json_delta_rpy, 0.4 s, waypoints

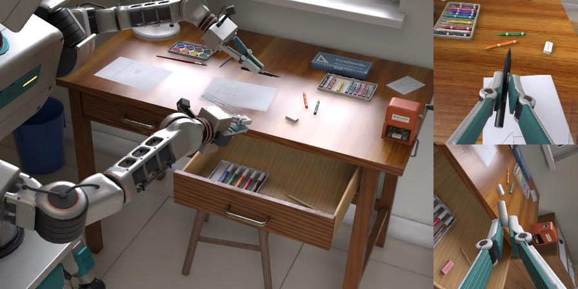R 609 356 878, 20 91 -36, 29 30 91, 10. L 493 737 831, 83 -2 -55, -9 -99 -10, 10. Camera 1147 -1016 1823, -33 75 -57, 91 42 2

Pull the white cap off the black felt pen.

{"right": {"position": {"x": -0.1, "y": 0.1, "z": 1.3}, "rotation": {"roll": 0.0, "pitch": -0.1, "yaw": 0.0}, "grip": 0.00}, "left": {"position": {"x": 0.5, "y": 101.8, "z": -35.3}, "rotation": {"roll": -4.4, "pitch": 2.1, "yaw": 16.4}, "grip": 0.00}}
